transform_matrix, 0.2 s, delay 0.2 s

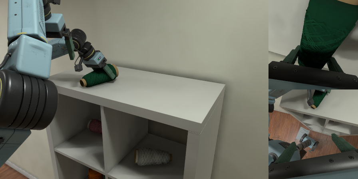R 306 -177 563, 29 32 -90, 70 -71 -3, 110. L 592 -42 403, 58 -13 -81, -2 98 -17, 75. Camera 62 -820 701, 62 69 -37, 74 -67 0
right matrix: 0.649 0.705 0.287 0.306 0.627 -0.709 0.323 -0.177 0.431 -0.029 -0.902 0.563; gripper: 0.110
left matrix: -0.817 -0.022 0.577 0.592 -0.117 0.985 -0.127 -0.042 -0.565 -0.171 -0.807 0.403; gripper: 0.075

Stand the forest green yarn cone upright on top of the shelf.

right matrix: 0.649 0.705 0.288 0.306 0.627 -0.709 0.323 -0.177 0.431 -0.029 -0.902 0.563
left matrix: -0.816 -0.023 0.578 0.592 -0.118 0.985 -0.127 -0.041 -0.566 -0.172 -0.806 0.404; gripper: 0.071
